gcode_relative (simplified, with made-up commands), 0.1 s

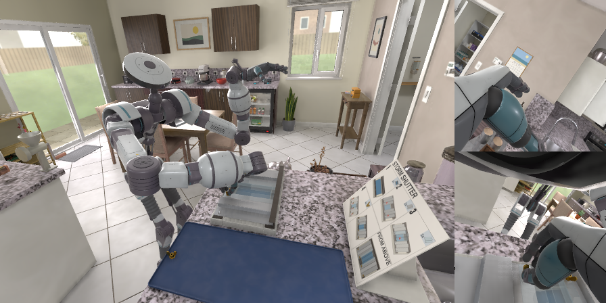R 609 -56 71, -18 2 -98, -97 13 19, 12, tips 22 42 154, 34 75 154, 9 74 155. L 654 374 563, 90 -35 -24, -42 -85 -33, 119, tips 21 14 152, 30 -130 154, 6 -130 154. Base. Camera 1141 -798 731, -52 74 -44, 83 56 -5

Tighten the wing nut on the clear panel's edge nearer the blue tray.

T1 G91 G1 X0.0 Y0.0 Z0.0 A0.0 B0.0 C0.0 S0.0
T1 M100 (thumb) 1.0 13.4 -4.0
T1 M100 (index) -0.3 -8.5 -1.9
T1 M100 (middle) 0.0 -8.7 -1.9
